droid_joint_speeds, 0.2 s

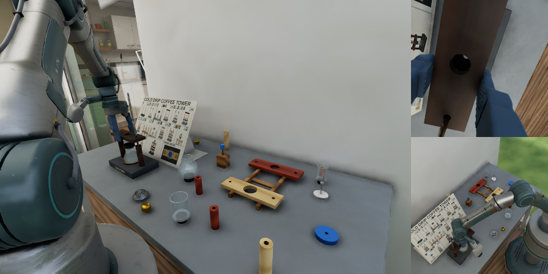R joints -45 42 80 -2 59 -33, 487 444 146, -1 -4 -100, -98 19 0, 57. Torso joints 84. Base. Camera -23 -320 423, 79 51 -34, 52 -85 -7

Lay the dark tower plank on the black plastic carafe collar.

[0.00, 0.07, 0.05, 0.00, -0.12, 0.01, 0.46, 0.000, 0.000, 0.000, 0.00]
